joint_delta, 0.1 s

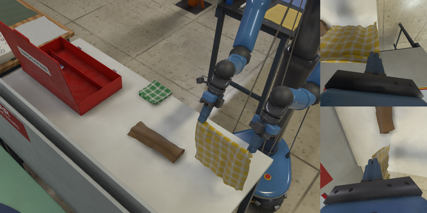R joints -17 28 94 -8 -94 -75, 656 -70 289, 48 1 -88, -88 0 -48, 3. L joints -7 26 100 -3 -98 -12, 656 161 304, 48 0 -88, 26 95 15, 2. Torso joints 828. Base. Camera 1457 400 1305, -52 -46 -72, -68 74 3

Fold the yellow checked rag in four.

R500500500499500499497 L500500501499501501499 B500500500
